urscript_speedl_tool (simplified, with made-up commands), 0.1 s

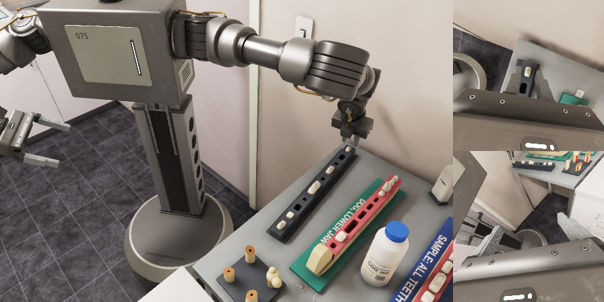R -451 512 624, 84 52 15, 8 15 -99, 110. L 371 691 807, 22 94 27, 77 0 -64, 28. Base. Camera 764, -3 66 75, 100 5 0

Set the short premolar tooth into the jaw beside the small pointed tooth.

right: speedl(in_tool([0.000, 0.000, 0.000, 0.00, 0.00, 0.00]), a=5)
right: rq_move(0)
left: speedl(in_tool([-0.031, -0.002, 0.088, 0.00, 0.00, 0.00]), a=5)
left: rq_move(191)
set_base([0.000, 0.000, 0.00])
